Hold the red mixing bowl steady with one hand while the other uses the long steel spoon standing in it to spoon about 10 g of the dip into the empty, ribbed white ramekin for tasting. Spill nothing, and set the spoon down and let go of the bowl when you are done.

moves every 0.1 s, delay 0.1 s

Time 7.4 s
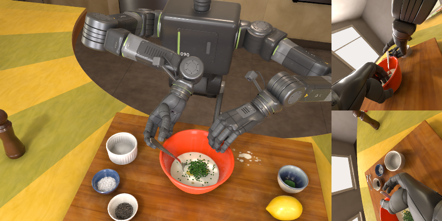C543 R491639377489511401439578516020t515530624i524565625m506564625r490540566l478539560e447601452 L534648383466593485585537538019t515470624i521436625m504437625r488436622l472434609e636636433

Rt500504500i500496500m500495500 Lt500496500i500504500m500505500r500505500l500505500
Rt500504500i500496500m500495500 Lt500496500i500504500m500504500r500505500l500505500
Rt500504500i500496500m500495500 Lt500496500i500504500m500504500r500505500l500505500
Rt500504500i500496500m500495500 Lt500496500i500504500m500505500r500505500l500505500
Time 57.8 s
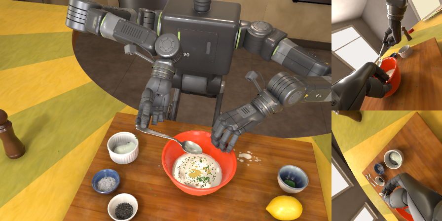C543 R485627378486507401468594511000t514541624i524552624m506553625r490543556l478542551e438592461 L534648383466593485585537538000t517459624i522444626m505449625r487452622l472450609e636636433

R512499498505500520500 Li498513495m500504498
R512502498505500520500
R512506498505500520500
R511512499504500516500 Li498514494
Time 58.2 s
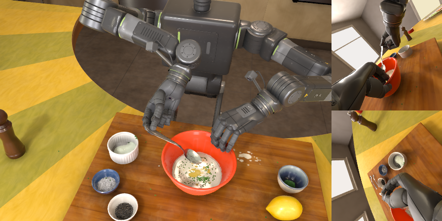C543 R490628377483510402444581518000t514541624i524552624m506553625r490543556l478542551e451589457 L533648383466593485585537538000t517458624i522444626m504449625r487452622l472450609e636636433

R507519500502500510500
R503522501501500505500 Lt497475488i499516493m500506497r501504498
R501520501 Lt498471485i499519491m500507496
R500514501 Lt498469484
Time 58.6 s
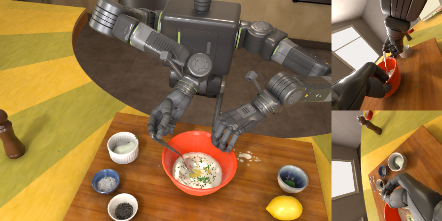C543 R492636376482511402436574520000t514541624i524552624m506553625r490543556l478542551e456592453 L534648383466593485585537538000t517458624i522445626m504449625r487452622l472451609e636636433

R500508501 Lt496476488i498514494m501505497
R500503501 Lt496477490i498513495m501504498
hold
hold
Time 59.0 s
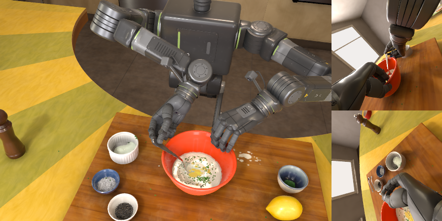C543 R492638376482511402436574520000t514541624i524552624m506553625r490543556l478542551e456593453 L534648383466593485585537538000t517458624i522444626m504449625r487452622l472451609e636636433

Lt497474487i498516493m500505497
Lt498471485i498518492m500507497
R499499502t504529486i497490496m499483491 Lt498478490i499514495m500505498r501503498
Rt501510496i499497498m500494497 Lt499493497i500505498m501502499r500501499
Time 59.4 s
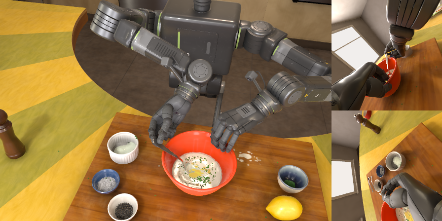C543 R492638376482511402436574520000t514541624i524552624m506553625r490543556l478542551e456593453 L534648383466593485585537538000t517458624i522444626m503449625r487452622l472451609e636636433

Rt500499500i500501500m501500500 Lt500501500i500499500m500499500r500499500l500499500
Rt500499500i500501500m500501500 Lt499501500i499498500m500498500r500499500l500498500
Rt500499500i500502500m500502500 Lt499501500i500498500m500497500r500498500l500497500
Rt500499499i500502500m500502499 Lt499502500i500498500m500497500r500497500l500497500
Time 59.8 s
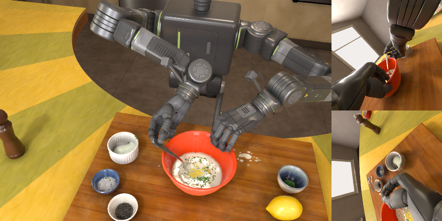C543 R492638376482511402436574520001t514538624i524554624m506555626r490543556l478542551e456593453 L534648383466593485585537538002t518461624i522442626m504447625r487450621l472449609e636636433

Rt500494499i500506500m500505499r500499501l500499501 Lt499505500i500495500m500493500r500493500l500495500
Rt500489500i500512501m500510500r500499502 Lt498512499i499491499m500488500r500487500l499486500
Rt501489501i500511501m500510500r500498506l501498505 Lt498513500i499490499m500487500r500483500l500482500
Rr500499504l501499504 Lm500491500r501488500l500487500
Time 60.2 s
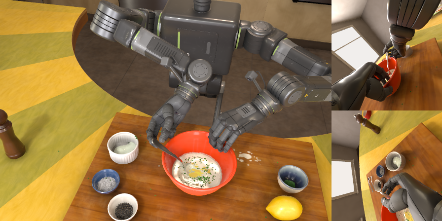C543 R492638376482511402436574520021t514529624i524565625m506565625r490542558l478540553e456593453 L534648383466593485585537538022t516471624i521433625m504435625r487437621l472435609e636636433

Rr500499506 Li500497500r501493500l501493500
Rt500499500r500499505l500500502
Rr500498503 Lr500499500l500499500
Rr500500502l500500502
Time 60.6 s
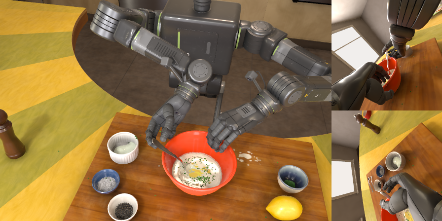C543 R492638376482511402436574520026t515526625i524567625m506567625r490540565l478539557e456593453 L534648383466593485585537538030t515476624i521430625m504431625r488430621l473428609e636636433

hold
Rl501500502
hold
hold
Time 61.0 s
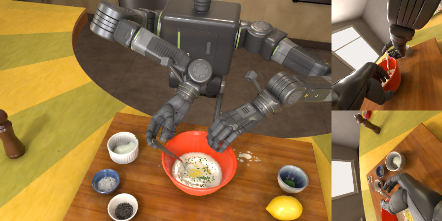C543 R492638376482511402436574520026t515526625i524567625m506567625r490540566l479539559e456593453 L534648383466593485585537538030t515476624i521430625m504431625r488430621l473428609e636636433

R500498508l500500501 L501493502
R502497518 L504486504
R505493533e499487507 L508474506
R507489545 L512465508
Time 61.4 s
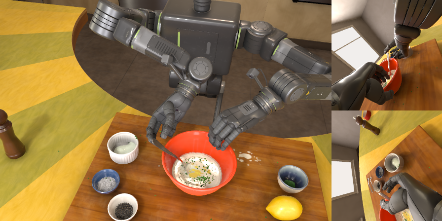C543 R493638382482511402436574520026t515526625i524567625m506567625r490541566l478539559e455591454 L535643384466593485585537538030t515476624i521430625m504431625r488430621l473428609e637634433

R508480550 L514457511
R507474550 L514456514
R506469544 L513456516
R505471537e503474519 L513457518
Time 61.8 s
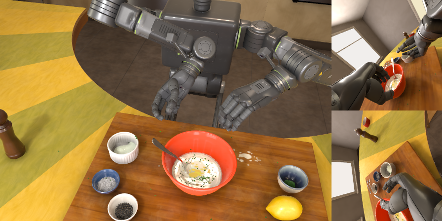C543 R497629400483511402436574519026t515526625i524567625m506567625r490541566l478539559e454583459 L541627388466593485585538538030t515476624i521430625m504431625r488430621l473428609e639628435

R504477527e506475518 L511461518
R503484518e507480515 L510466517
R501492509e504490507 L507475513
L503484508
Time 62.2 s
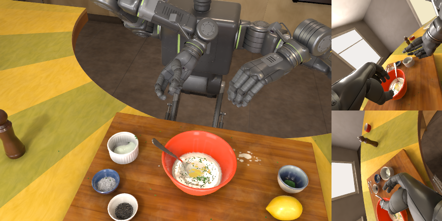C543 R498622408482511402436574520026t515526625i524567625m506567625r490541566l478539559e456576465 L545614394466593485585538538030t515476624i521430625m504431625r488430621l473428609e640624436

L500491504
hold
hold
hold
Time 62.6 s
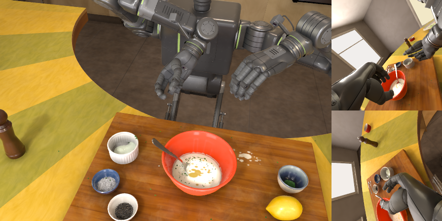C543 R498622408482511402436574520026t515526625i524567625m506567625r490541566l478539559e456575465 L546612395466593485585537538030t515476624i521430625m504431625r488430621l473428609e639623436

hold
hold
hold
hold
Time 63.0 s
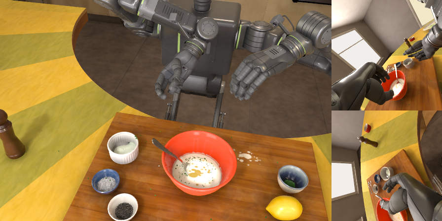C543 R498622408482511402436574520026t515526625i524567625m506567625r490541566l478539559e456575465 L546612395466593485585537538030t515476624i521430625m504431625r488430621l473428609e639623436

hold
hold
hold
hold
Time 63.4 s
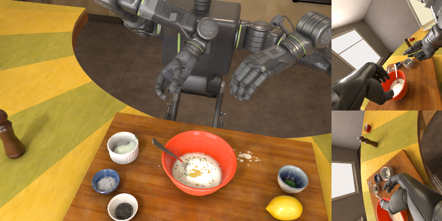C543 R498622408482511402436574520026t515526625i524567625m506567625r490541566l478539559e456575465 L546612395466593485585537538030t515476624i521430625m504431625r488430621l473428609e639623436

hold
hold
hold
hold
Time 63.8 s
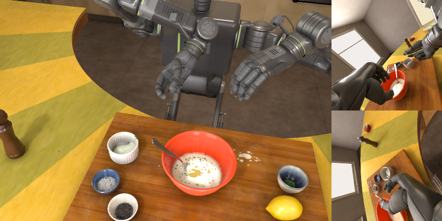C543 R498622408482511402436574520026t515526625i524567625m506567625r490541566l478539559e456575465 L546612395466593485585537538030t515476624i521430625m504431625r488430621l473428609e639623436

done
